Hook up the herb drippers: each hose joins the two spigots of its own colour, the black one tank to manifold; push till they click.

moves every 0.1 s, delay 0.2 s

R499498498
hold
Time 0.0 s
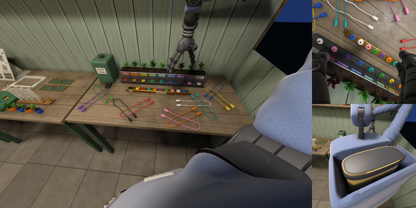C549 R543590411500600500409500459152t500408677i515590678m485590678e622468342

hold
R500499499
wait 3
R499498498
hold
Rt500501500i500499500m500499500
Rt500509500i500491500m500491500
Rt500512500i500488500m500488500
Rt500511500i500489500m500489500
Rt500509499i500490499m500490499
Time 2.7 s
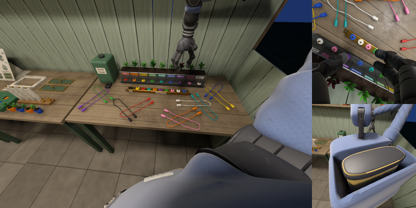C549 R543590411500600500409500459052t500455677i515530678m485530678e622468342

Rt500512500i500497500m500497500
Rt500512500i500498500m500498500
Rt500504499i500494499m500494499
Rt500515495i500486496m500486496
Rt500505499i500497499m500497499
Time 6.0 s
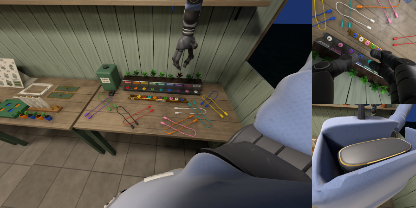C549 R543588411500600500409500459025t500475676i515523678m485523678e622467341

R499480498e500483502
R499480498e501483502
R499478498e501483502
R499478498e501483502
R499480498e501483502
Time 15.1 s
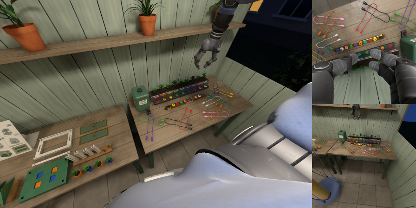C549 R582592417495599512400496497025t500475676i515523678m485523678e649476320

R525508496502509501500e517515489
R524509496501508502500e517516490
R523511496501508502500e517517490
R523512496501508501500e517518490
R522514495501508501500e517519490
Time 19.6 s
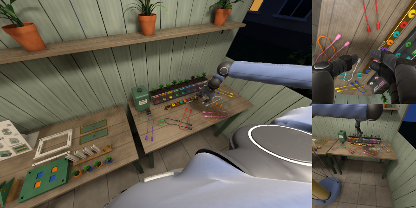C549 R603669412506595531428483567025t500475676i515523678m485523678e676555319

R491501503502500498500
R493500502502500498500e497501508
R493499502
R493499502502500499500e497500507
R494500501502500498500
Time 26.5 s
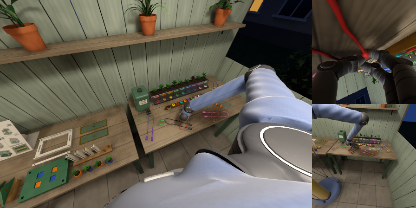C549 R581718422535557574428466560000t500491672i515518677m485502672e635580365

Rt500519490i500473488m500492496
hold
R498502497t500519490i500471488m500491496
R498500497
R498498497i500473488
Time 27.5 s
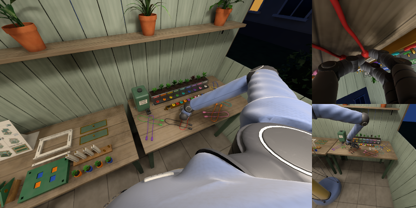C549 R581715421535558574428466561000t500491674i515517679m485501673e638579362

Rm500502501
hold
hold
hold
R495494502
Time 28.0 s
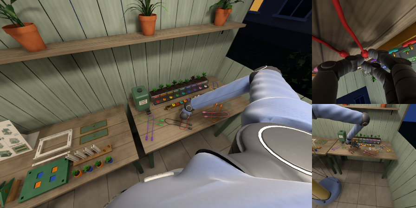C549 R581714421535558574428466561000t500489675i515517678m485503674e639579361

R492489505
R489486507498500501500
R487485509494500503500
R489484510488501507500
R492486510482502510500t500510496i500482493m500499499
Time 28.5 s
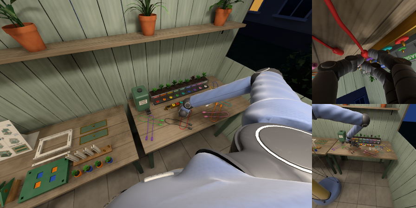C549 R577709425533562571428467562000t500489675i515517678m485503674e642581358

R492488509477501513500t500512495i500480492m500496498
R492488510474501515500t500517492i500476490m500493497
R493488511473501515500t500519490i500474488m500492496
R492488511472501516500t500521489i500472487m500491495
R492489511472501516500t500522488i500471486m500490495
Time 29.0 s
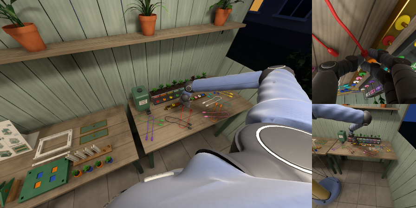C549 R572704430516591538436481574000t500490674i515517679m485501673e646574356

R491490512472501516500t500522488i500470486
R491492512473501516500
R492493512473501516500
R492493511474501516500e456505532
R492495510477501514500e446500538
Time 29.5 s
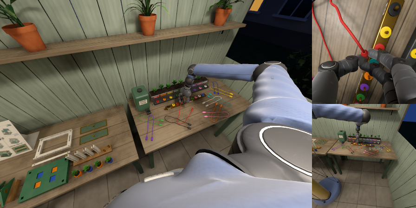C549 R567700435488598487439503579000t500490674i515517679m485500673e636574364

R493495510480500512500e438501537
R493496509484500509500e434505535
R492496509488500507500e431507533
R493500509493500504500t500521489e439508525
R494505509t500519491i500473487m500494497e452507517
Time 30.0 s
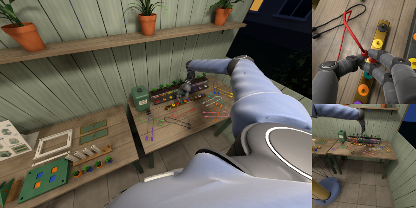C549 R563699439468583454437518576000t500490674i515517679m485500673e608574381

R497509505t500513495i500477490m500498499e463509512
R500508501t500508497i500481492m500502501e473510508
R501505498t500507497i500482492m500502501e482508505
Re487507503
hold
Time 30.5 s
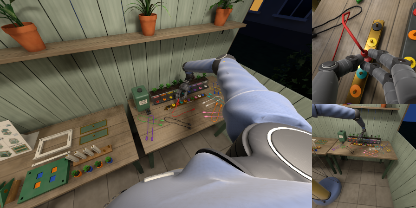C549 R562703443467581452437519576000t500489675i515516679m485502674e596575385

hold
hold
hold
hold
hold
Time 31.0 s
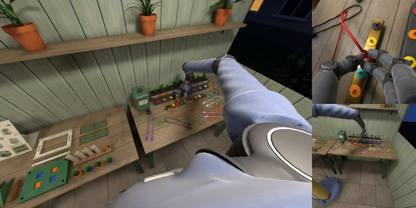C549 R562703443467581452437519576000t500489675i515516679m485502674e596575385

hold
R499502495498503499500
R499505494496506498500t500512495i500480492m500498499e478512505
R499506495497504498500e480509504
R500504496t500513495i500479491m500497499e484507503
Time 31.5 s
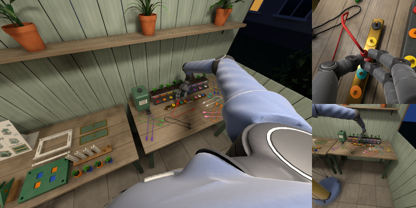C549 R561704442466580451441522578000t500489675i515516679m485502674e594577386

R500504496e485506503
R500503497e486506502
R499504496e487506502
R499505496e487508501
R499507496t500514493i500477490m500496498e486511501
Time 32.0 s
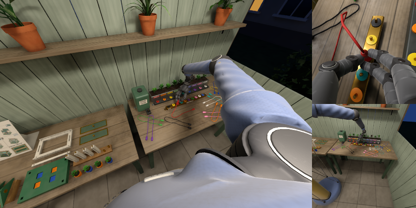C549 R562707442466580451442523578000t500489676i515516679m485502674e592577386

R499510496t500518491i500474488m500493496
R499511496t500521489i500472487m500491495
R498513495t500526485i500472488m500489494
R498513494t500529482i500470486m500487492
Rt500532480i500467484m500485491
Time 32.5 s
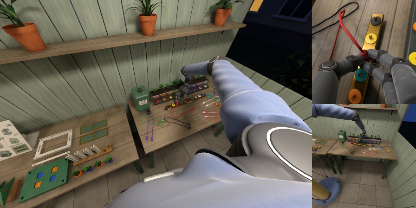C549 R562710443465580451442523578000t500490675i515516678m485500673e589579387

hold
hold
R499505496t500517492i500483494m500493497
R500501497t500499500i500499500m500500501
R499500497t500498500i500501500m500502500
R499499496t500498500i500502500m500503500
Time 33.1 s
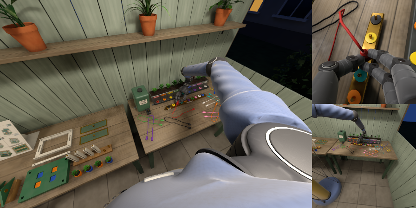C549 R562711443465580451442523578000t500490675i515516678m485500673e589580387

Rt500497500i500504500m500504500
Rt500491500i500508499m500514502
R499496496t500487502i500508500m500517504
R500495497i500504500m500519505
R502492500t500495501i500500501m500517504
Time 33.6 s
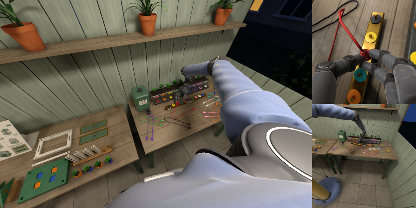C549 R562710442466580451442523578013t500480675i515523678m485509674e590579386

R505486504i500499500m500516504
R508473509i500499500m500509502
R510460510m500500501e490475506
R508452504502500501500m500496500e510464502
R509449498504499502500e525465496
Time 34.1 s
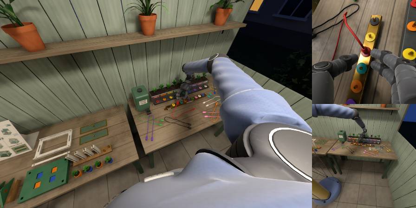C549 R565699447466580451442523578028t500476676i515524678m485527679e590570387

R513458496506497504500e531471492
R518469497509496505500t500500501e538482486
R529478504514494507500
R539485509519492509500
R546493511523490510500
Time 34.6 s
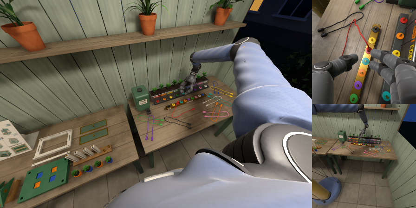C549 R575679449462585463435505576026t500475677i515524678m485523678e616553379

R550498513526490509500
R554501515528489508500
R556502515530488507500
R557503516532488504500
R558504517533489502500
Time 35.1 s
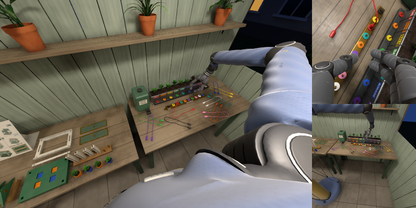C549 R602679459452588496424461552026t500476677i515524678m485523678e646554358

R558503517533489500500
R559504517533489498500
R556505516532490497500
R552507515530492495500e511511483
R545508513527494494500
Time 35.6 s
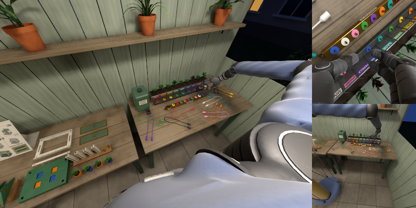C549 R633682470448578535417444504026t500476677i515524678m485523678e664559338

R533509510522496495500
R526512506517497495500
R523512506516498495500
R521512506514498495500
R518515504511498496500
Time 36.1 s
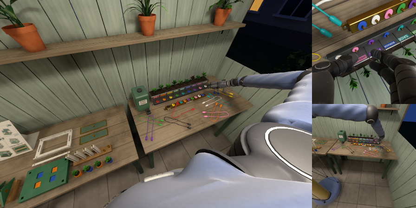C549 R652688477451565558413456477026t500476677i515524678m485523678e665566335

R515517504509499497500e481532518
R513518504508500497500
R512518504506500498500
R512520502504500499500
R510520501502500499500
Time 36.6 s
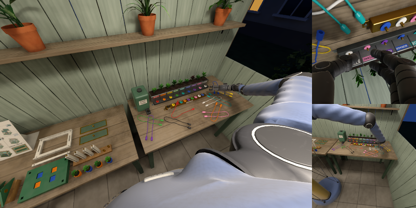C549 R662698481453558566412465468026t500476677i515524678m485523678e658579341

R506516501
R504510500
R501503498
R499498498
hold
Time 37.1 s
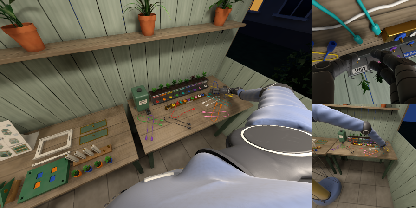C549 R666708482453558567412466467026t500476677i515524678m485523678e651593343

hold
R496499500
R495503501501499500500
R495509503
R495514503500499500500
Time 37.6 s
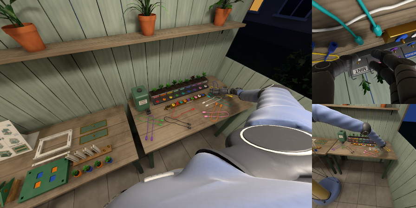C549 R666709483453557567412466467026t500476677i515524678m485523678e649597344

R496515500
R497513496t500502500i500499500m500499500e467544502
R497507495501500499500t500501500i500498500m500498500e478526502
R496501495e486515503
R494501495t500505500i500494500m500494500e489511503
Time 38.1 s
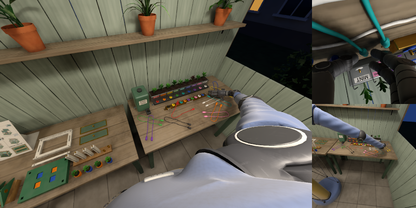C549 R667718484452557567413466465022t500478676i515523678m485523678e636617345

Rm500494500e491508503
Ri500494500m500494500
Rt500503501i500494500m500494500
Rt500503501m500494500
Rt500503501i500493500m500494500
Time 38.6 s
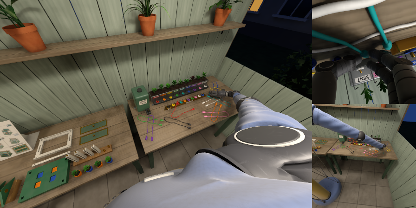C549 R667718485452557567412467465010t500484676i515519679m485515679e636618346

Rt500498500i500498499m500494499
Rt500505498i500494498m500496498
Rt500516492i500485493m500489494
Rt500527486i500477490m500482490
Rt500527485i500474489m500482491
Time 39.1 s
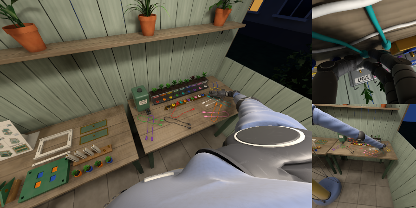C549 R667718484452557567412466466002t500487676i515518678m485507676e636618346

Ri500473488
R493498497t500523487m500489494
Ri500473489
Ri500473488
Re497503501
R494498496e500500500
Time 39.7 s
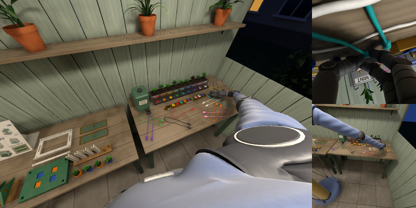C549 R667718484452557567413466466000t500490674i515518678m485500673e636618346

Re499500500
R495498496e497502501
R495498495e496504501
Re496505501
R496499495
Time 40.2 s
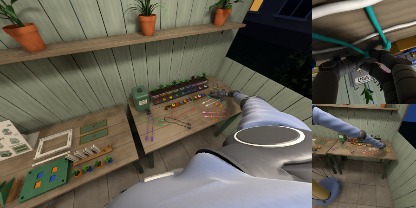C549 R667718484452556567412466466000t500490674i515518678m485500673e640614344

R496497496i500472487e494505502
R495495497i500473488
R495491498i500471487
R496487498
R497484498t500521489i500473488m500491495
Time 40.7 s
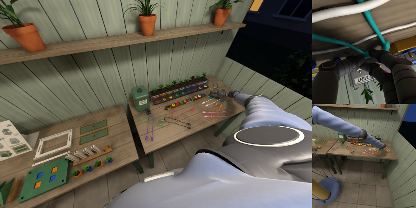C549 R667718483452557567412466466000t500490674i515518678m485500673e644610343

R498484498t500516493i500477491m500495498
R497488498t500510496i500481493m500499500
R497492498500500500500t500508497i500484494m500501501
hold
hold
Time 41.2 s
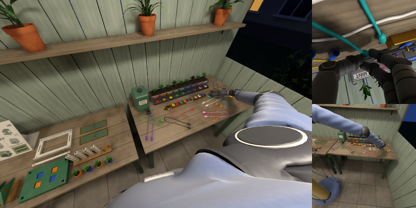C549 R666713483452557567412466466000t500489675i515518679m485501674e649602341

hold
hold
hold
R498495498
hold
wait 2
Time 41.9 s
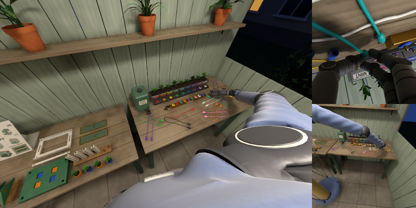C549 R666713483452557567412466466000t500489676i515518679m485502674e650602341

R498488497
R498479494
R498466491t500510495i500483493m500498498
R496456489500499500500t500510496i500483494m500499499
R496448483499497499500t500512495i500482493m500497499
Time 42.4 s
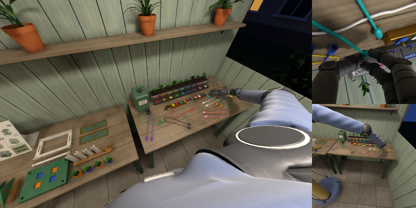C549 R666706481452557567412466466000t500489675i515518679m485501674e657591337

R494447477498495499500t500516492i500478491m500494497
R492454469498495499500t500519490i500476489m500492496
R490467460497494499500t500521488i500474488m500490494
R489481449497493498500t500523487i500471487m500489494
R487494440497492498500
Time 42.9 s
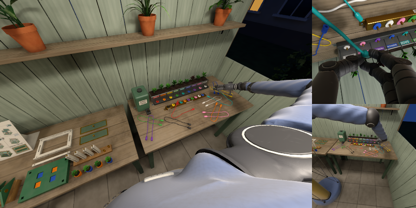C549 R662682467450560562414468461000t500490675i515518679m485500673e674564322

R485504435497492498500i500471486
R484509433497492498500
R484511433497492498500e510486477
R483511435497492498500e508488477
R478509443498492498500
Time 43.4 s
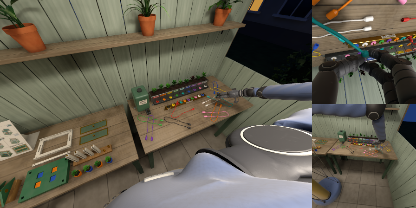C549 R655685432446566552418471451000t500490675i515518679m485499673e682549304

R473506453498493498500
R464503468497494498500
R457498485498494498500
R450494501498494498500
R445491512498493498500t500521489i500472487m500491495
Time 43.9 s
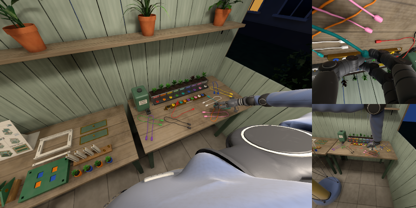C549 R638688412443570544422473443000t500490675i515518679m485499673e684542297

R442490519498493497500i500471487
R443489522498494497500
R446488522498494497500t500518491i500474488m500493496
R447488522498494496500t500513494i500478490m500497498
R454490520496495491500t500508497i500482493m500501501
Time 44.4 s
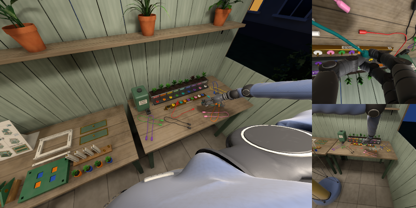C549 R608683421442574535428475435000t500490675i515518679m485499673e681549306

R462491519493496484500t500507497
R467491518491498479500t500511495i500480492m500498499
R470492516491499477500t500515493i500478490m500495497
R473492516491499476500t500518491i500476489m500493496e463528558
R476494516491499476500t500521489i500473487m500491495e455523563
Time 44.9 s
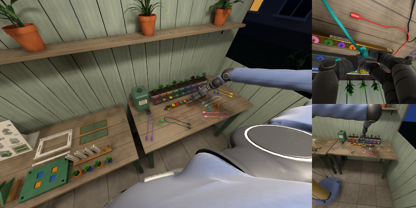C549 R587680431465591522427488433000t500489676i515517679m485500674e672561326

R476494517491499477500t500524487i500471486m500489494e448523564
R477496516491500478500e443518563
R480498513493501480500e443511557
R485499510495500484500i500470486e452504544
R488502506496500488500e460494535
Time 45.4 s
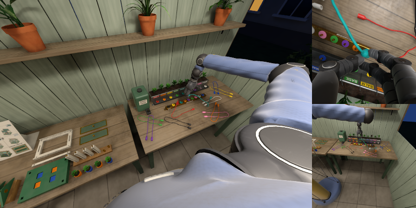C549 R577678439503600507427507432000t500490675i515517678m485499673e646570356

R491504505496500489500t500520490i500472487m500492496e462485532
R491503505497501490500t500523488i500470486m500490495e460481532
R491503506497501489500e457480531
R491507506496500488500e449481533
R490511507495500486500e436481536
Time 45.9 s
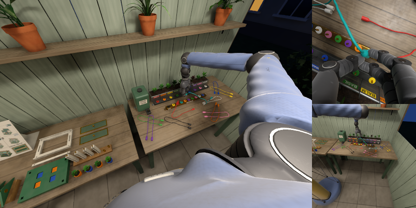C549 R572681443523597500429517432000t500490675i515517678m485499673e626562373

R490512506495500485500e429485535
R490514505495500485500e425494532
R492519503495500485500e425504525
R493522502496500486500e424512522
R495526501497500490500e436512513
